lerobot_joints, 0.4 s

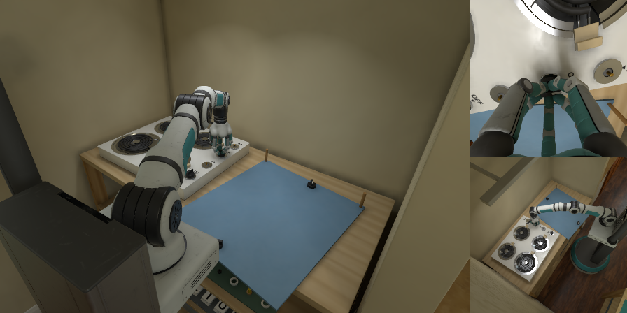R joints -22 69 40 0 70 94, 746 285 97, 0 0 -100, 31 -95 0, 12, tips 0 -13 146, 14 -7 145, 7 16 145, -7 10 146, -20 -6 146. Torso joints 772. Base. Camera -223 -376 761, 74 44 -51, 52 -85 2
{"j1.pos": -22.4, "j2.pos": 69.4, "j3.pos": 39.8, "j4.pos": 0.1, "j5.pos": 70.3, "j6.pos": 94.3, "grip.pos": 8, "thumb_x.pos": 0.0, "thumb_y.pos": -12.9, "thumb_z.pos": 145.5, "index_x.pos": 13.9, "index_y.pos": -7.3, "index_z.pos": 145.4, "middle_x.pos": 6.5, "middle_y.pos": 15.7, "middle_z.pos": 145.0, "ring_x.pos": -6.7, "ring_y.pos": 10.3, "ring_z.pos": 145.9, "little_x.pos": -20.1, "little_y.pos": -6.0, "little_z.pos": 146.0, "t1.pos": 772.4, "forward.pos": 0.0, "left.pos": 0.0, "turn_left.pos": 0.0}

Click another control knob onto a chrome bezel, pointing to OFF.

{"j1.pos": -22.4, "j2.pos": 69.0, "j3.pos": 40.3, "j4.pos": 0.1, "j5.pos": 70.1, "j6.pos": 94.3, "grip.pos": 19, "thumb_x.pos": 0.0, "thumb_y.pos": -25.3, "thumb_z.pos": 146.0, "index_x.pos": 24.5, "index_y.pos": -8.6, "index_z.pos": 145.9, "middle_x.pos": 15.1, "middle_y.pos": 22.1, "middle_z.pos": 145.6, "ring_x.pos": -14.9, "ring_y.pos": 20.6, "ring_z.pos": 145.6, "little_x.pos": -28.5, "little_y.pos": -9.1, "little_z.pos": 145.6, "t1.pos": 772.5, "forward.pos": -0.1, "left.pos": -0.1, "turn_left.pos": 0.0}
